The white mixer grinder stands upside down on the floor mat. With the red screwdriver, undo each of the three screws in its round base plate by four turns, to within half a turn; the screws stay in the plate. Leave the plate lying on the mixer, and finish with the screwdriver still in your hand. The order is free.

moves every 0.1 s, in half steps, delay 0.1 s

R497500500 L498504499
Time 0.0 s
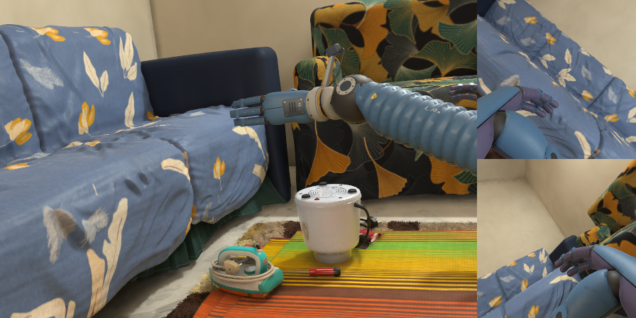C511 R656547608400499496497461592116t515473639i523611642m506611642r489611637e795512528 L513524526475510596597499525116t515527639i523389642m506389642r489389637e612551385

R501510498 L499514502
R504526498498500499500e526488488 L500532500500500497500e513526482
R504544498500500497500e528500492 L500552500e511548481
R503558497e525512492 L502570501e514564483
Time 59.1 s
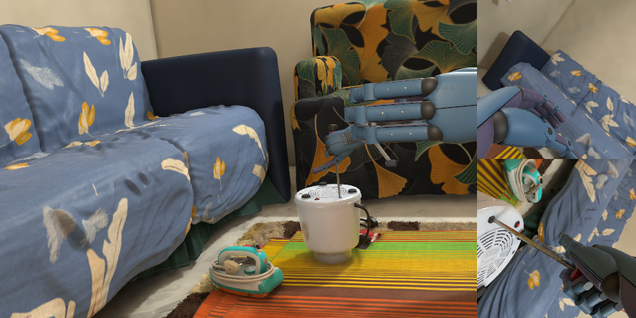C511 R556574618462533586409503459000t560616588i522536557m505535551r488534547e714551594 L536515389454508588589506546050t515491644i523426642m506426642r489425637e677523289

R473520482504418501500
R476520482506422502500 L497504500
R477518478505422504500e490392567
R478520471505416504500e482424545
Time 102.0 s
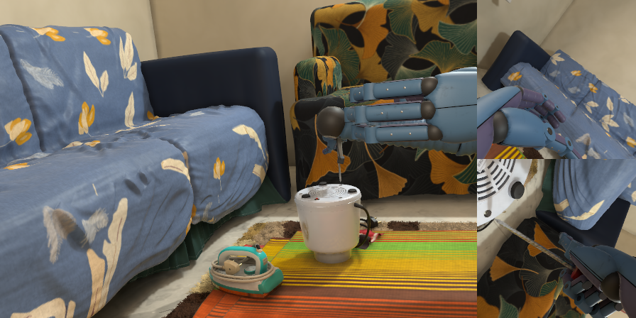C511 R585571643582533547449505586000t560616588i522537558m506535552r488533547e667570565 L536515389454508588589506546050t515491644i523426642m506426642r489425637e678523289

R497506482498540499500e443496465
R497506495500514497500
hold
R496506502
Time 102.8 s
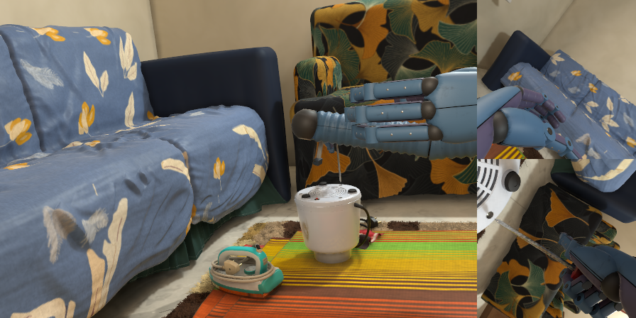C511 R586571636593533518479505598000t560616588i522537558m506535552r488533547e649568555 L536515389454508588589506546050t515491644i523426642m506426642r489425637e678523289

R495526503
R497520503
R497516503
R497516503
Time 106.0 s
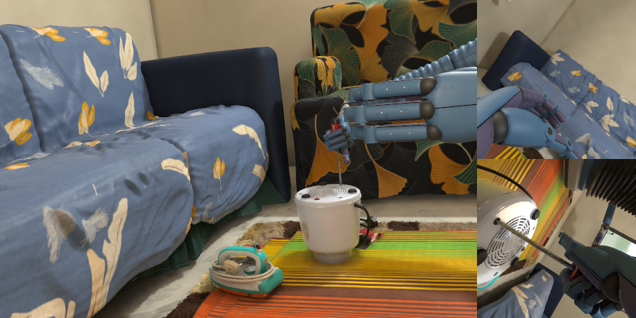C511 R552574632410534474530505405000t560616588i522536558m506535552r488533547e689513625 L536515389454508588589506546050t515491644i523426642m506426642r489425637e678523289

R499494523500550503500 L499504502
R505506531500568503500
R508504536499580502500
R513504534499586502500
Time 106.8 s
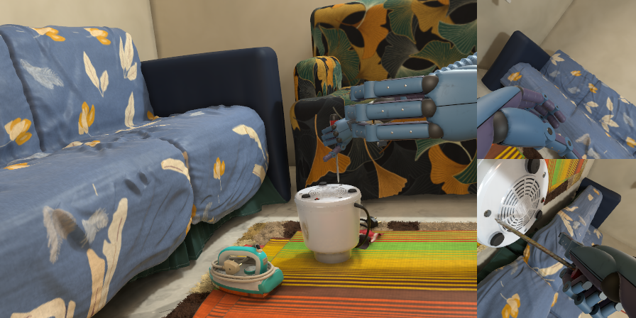C511 R556572648428533561436505423000t560616588i522536558m506535552r488533547e715511624 L536515389454508588589506546050t515491644i523426642m506426642r489425637e678523289

R535506517500592500500 L497506500
R538508511501594498500
R540508505501596498500
R541506498500598500500
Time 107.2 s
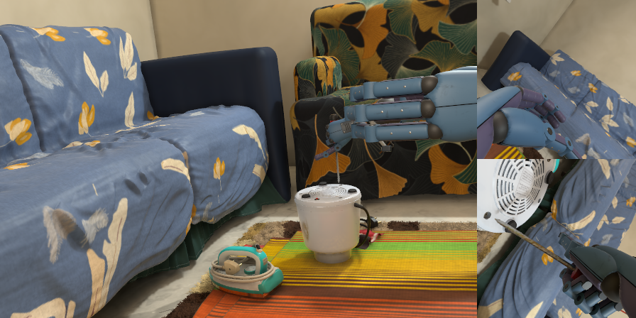C511 R566572652480534592403505476000t560616588i522536558m506535552r488533547e717536607 L536515389454508588589506546050t515491644i523426642m506426642r489425637e678523289

R539504491500600500500e421606398
R537506482501604498500e390590401
R535506475501610498500e367570407 L499504502
R528506464501614498500e347546417
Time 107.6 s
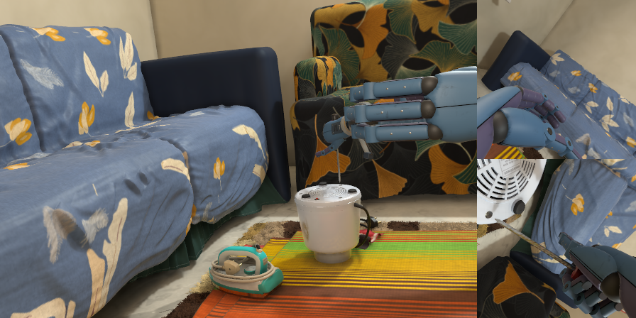C511 R579572650545534583411505546000t560616588i522536558m506535552r488533547e697560585 L536515389454508588589506546050t515491644i523426642m506426642r489425637e678523289

R521504460501614498500
R508504460501600498500e357512430 L499506502
R500506466498578499500e379510420
R498508477498548499500e429508439
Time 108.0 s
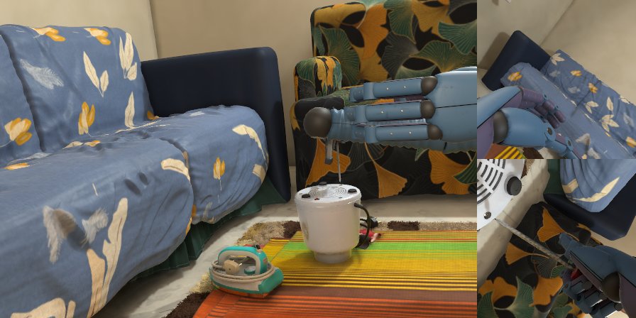C511 R586572639589534531465505594000t560616588i522536558m506535552r488533547e663567568 L536515389454508588589506546050t515491644i523426642m506426642r489425637e678523289

R497506492501522498500e478504476
R497506500501506498500
hold
hold
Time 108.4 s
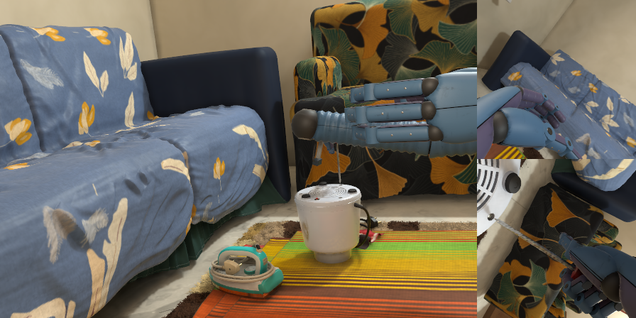C511 R586572636593534517480506598000t560616588i522536558m506535552r488533547e650567559 L536515389454508588589506546050t515491644i523426642m506426642r489425637e678523289

hold
R496514505e518508497
R496522505498500499500e516510487 L497504500
R497522503e514512483 L497504500
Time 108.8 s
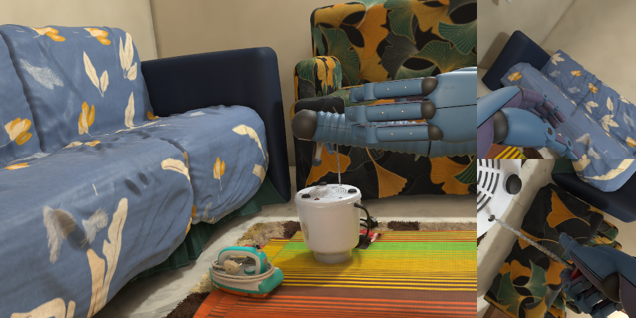C511 R585573636593534517480506598000t560616588i522536558m506535552r488533547e650567558 L536515389454508588589506546050t515491644i523426642m506426642r489425637e678523289

R497516503e517512483
R497516503e519512490
R497518503500496500500e527512497
R498518509500482500500
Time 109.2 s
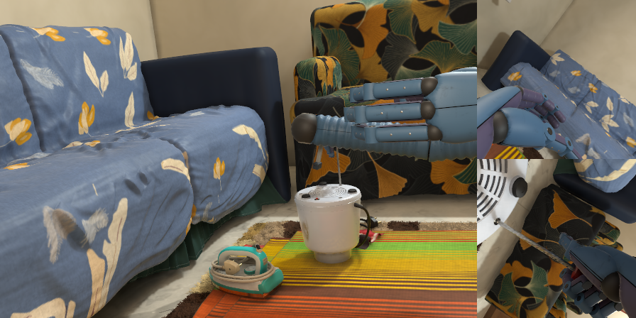C511 R585575636593534517480506598000t560616588i522536558m506535552r488533547e648568555 L536515389454508588589506546050t515491644i523426642m506426642r489425637e678523289

R497516516500464497500
R496516526501442496500
R491516532501426496500 L497502503
R487514531501420496500
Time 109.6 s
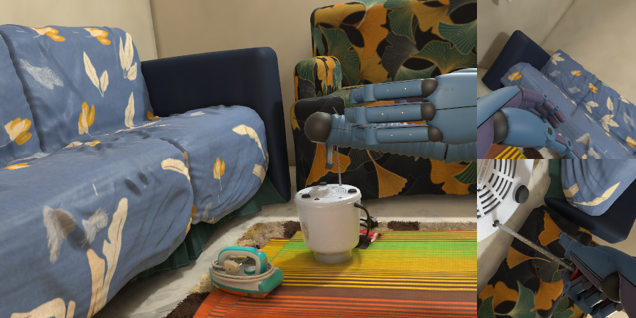C511 R584575642582535544451505587000t560616588i522536558m505535552r488534546e659572555 L536515389454508588589506546050t515491644i523426642m506426642r489425637e678523289

R482514527502420494500e658500556
R479514524504418495500e659482570
R473516522504418495500e658464583
R472516518503418497500e653446595
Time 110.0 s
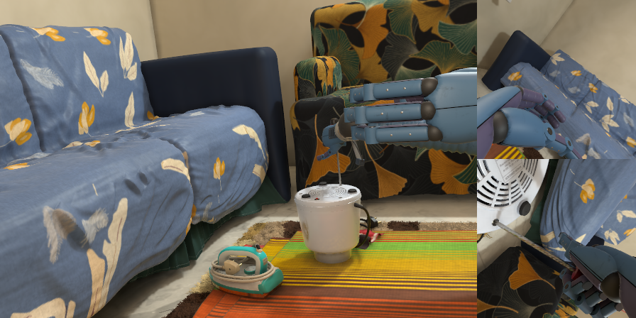C511 R578575649545535582411505546000t560616588i522536558m505535552r488534547e686572564 L536515389454508588589506546050t515491644i523426642m506426642r489425637e678523289

R471516512503418497500e647424608
R469516508504418498500e638402621
R466516503504418498500
R466516500503418500500
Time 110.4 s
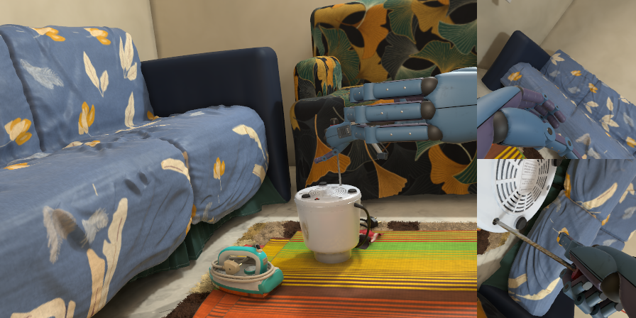C511 R569575652493534594401506490000t560616588i522536558m505535551r488534547e709559584 L536515389454508588589506546050t515491644i523426642m506426642r489425637e678523289

R467516495503418500500
R469516490503420500500
R469516487502420501500
R473516485500424503500
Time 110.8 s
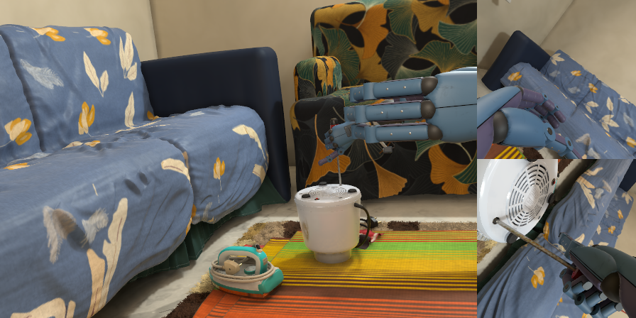C511 R559575650444534576421506439000t560616588i522536558m505535551r488534547e719530611 L536515389454508588589506546050t515491644i523426642m506426642r489425637e678523289

R479516485500430503500e498384561
R480516480502430501500e493422539 L498504499e554480507
R481516476502426501500e485446527 Le553480506
R485516474502422501500e476464519
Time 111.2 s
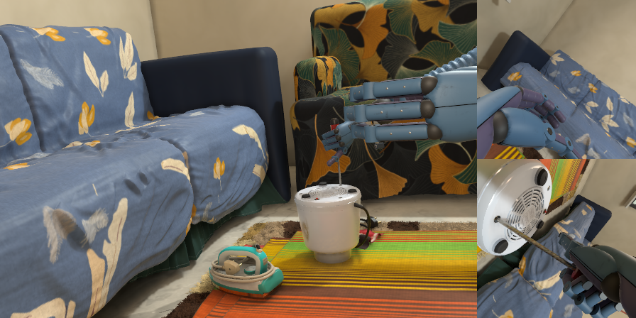C511 R554575644414534539461506408000t560616588i522536558m505535551r488534547e711507626 L536515389454508588589506546050t515491644i523426642m506426642r489425637e677523289

R492516472500420503500
R495516472500422503500 L499504502
R498518477500436500500
R497512485502452501500
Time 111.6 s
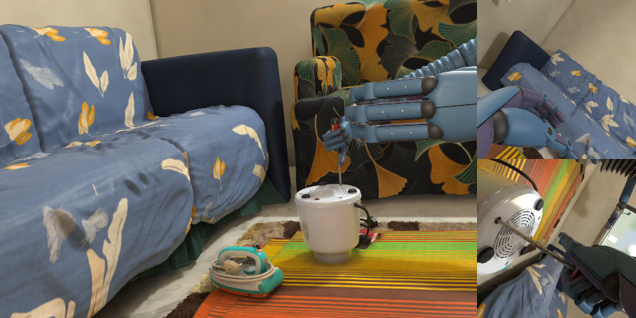C511 R552575635407534489514506401000t560616588i522537558m505535552r488533547e696509627 L536515389454508588589506546050t515491644i523426642m506426642r489425637e678523289

R498496493500474503500
R500482503499498504500
R500484516500528503500
R500496524502552501500 L499504502
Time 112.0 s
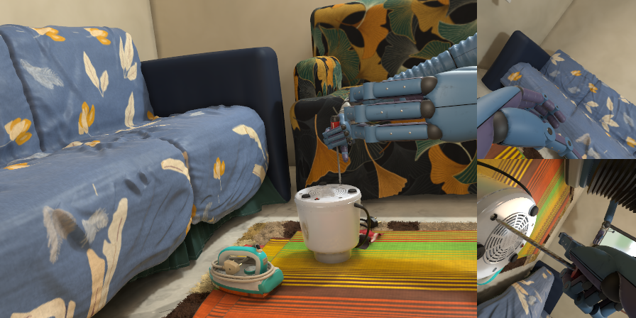C511 R552572633408533478525506403000t560616588i522537558m506535552r488533547e690510627 L536515389454508588589506546050t515491644i523426642m506426642r489425637e678523289

R505504531500572500500
R508504536499584502500
R512504532500578503500e611446508 L497506500
R515506526500566500500e594464501
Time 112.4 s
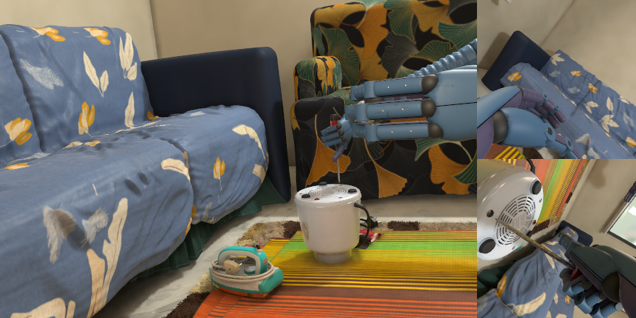C511 R552572642409533526474505404000t560616588i522537558m506535552r488533547e706506628 L536515389454508588589506546050t515491644i523426642m506426642r489425637e678523289

R516508521500558500500e585498486
R513510519500554500500 L497506500
R514506517501556498500
R521506515501562498500
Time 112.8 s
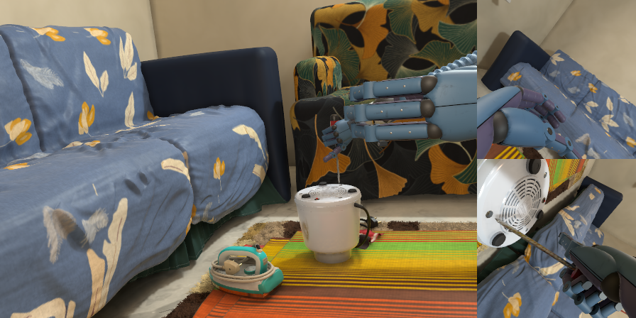C511 R556572647427533560438506422000t560616588i522537558m506535552r488533547e715509625 L536515389454508588589506546050t515491644i523426642m506426642r489425637e677523289

R527508515500564500500e566626404
R527508515500566500500e543628395
R526504512500570500500
R532508506500574500500
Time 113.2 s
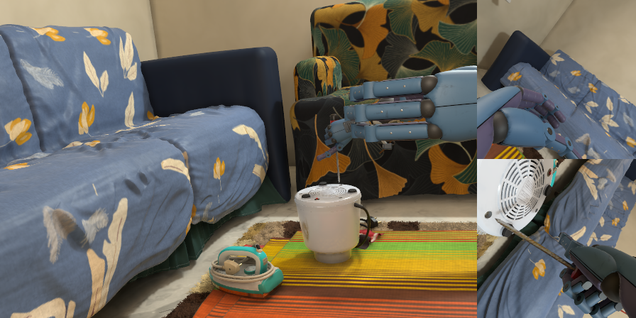C511 R563572651461534586410506456000t560616588i522537558m506535552r488533547e720534608 L536515389454508588589506546050t515491644i523426642m506426642r489425637e677523289

R531508503500576500500
R531508498503578500500
R531504492503582500500e419590386
R533506486501590498500e394572393
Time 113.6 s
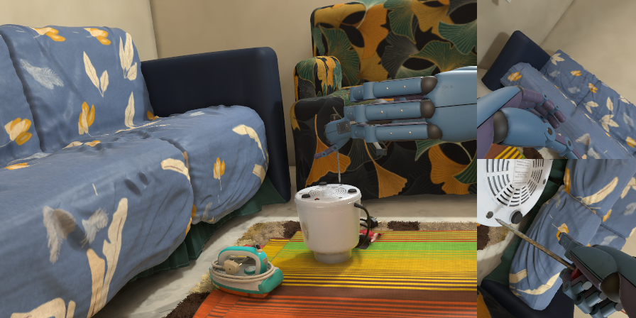C511 R572572652510534594400506508000t560616588i522537558m506535552r488533547e708561582 L536515389454508588589506546050t515491644i523426642m506426642r489425637e677523289

R533506480501600498500e366556398 L499504502
R529506469501610498500e341534409
R523506461501614498500e333510428
R512502458501606498500e346488452
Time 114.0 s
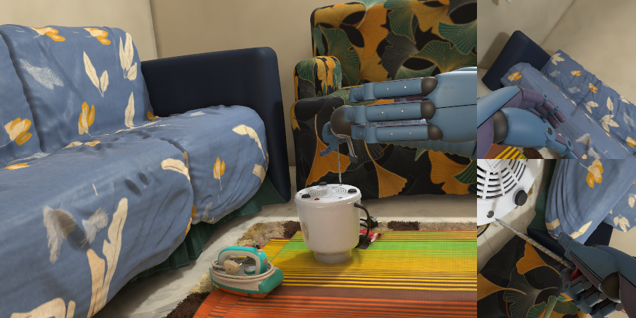C511 R583572646569534564431506572000t560616588i522537558m506535552r488533547e679573561 L536515389454508588589506546050t515491644i523426642m506426642r489425637e677523289

R503504463500586500500e379480475
R498504475500560500500 L499504502
R495506488498532499500
hold
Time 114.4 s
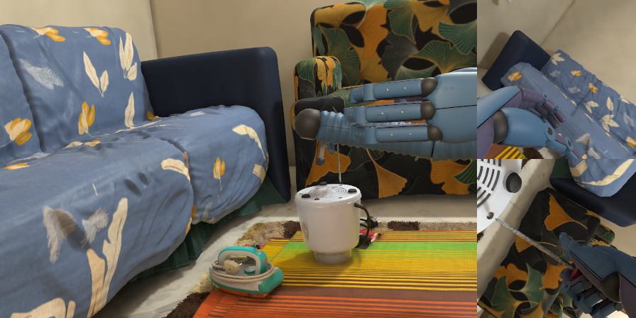C511 R586572637592534519477506597000t560616588i522537558m506535552r488533547e650570554 L536515389454508588589506546050t515491644i523426642m506426642r489425637e678523289

hold
hold
hold
R497514503 L499504502
R497522503
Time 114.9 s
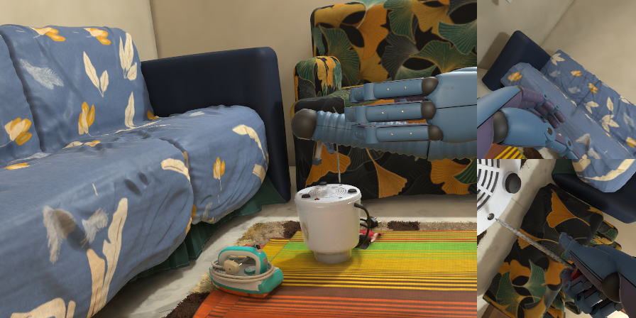C511 R585572636593533517479506598000t560616588i522537558m506535552r488533547e648569554 L536515389454508588589506546050t515491644i523426642m506426642r489425637e678523289

R499522502
R497516503
R497516503
R497516503500498500500
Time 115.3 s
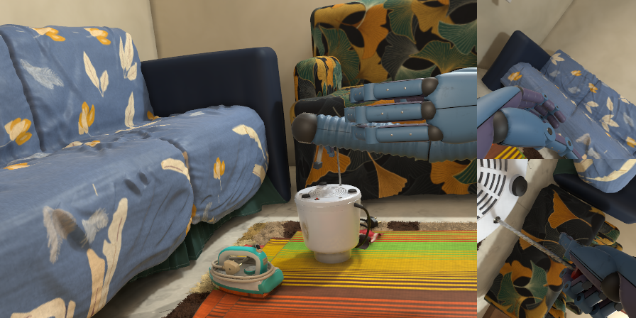C511 R586575636593533517480506598000t560616588i522537558m506535552r488533547e648569553 L536515389454508588589506546050t515491644i523426642m506426642r489425637e678523289

R498516509500482500500 L497504503
R497516516500464497500
R495516525501444496500
R491516532501428496500
